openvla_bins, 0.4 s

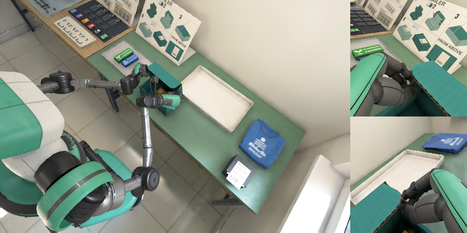R 9 -119 969, 20 -38 90, 95 31 -8, 0, tips 18 41 124, 25 56 127, 6 52 124, -10 43 56, -22 42 51. L -135 -239 1016, 60 -3 80, 42 86 -29, 0, tips 17 -42 124, 24 -59 126, 4 -52 126, -11 -42 56, -22 -42 51. Base. Camera 974, 11 -43 -89

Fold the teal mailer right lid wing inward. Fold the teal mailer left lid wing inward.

120 144 134 144 143 123 0 128 128 129 128 128 128 128 129 129 128 128 128 128 128 128 115 142 135 145 142 123 1 127 128 129 128 128 128 129 126 130 128 128 128 128 128 128 128 128 128
